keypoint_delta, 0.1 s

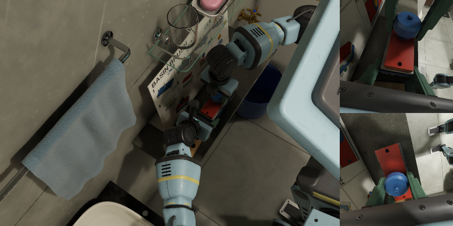R 95 1038 565, 0 100 0, 77 0 -64, 45. L 60 1088 515, 45 64 62, 81 -1 -58, 63. Base. Camera 1101, -6 90 44, 100 6 0

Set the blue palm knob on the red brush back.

R499499499494501505510499493 L501500500492501507508500495 B500500500
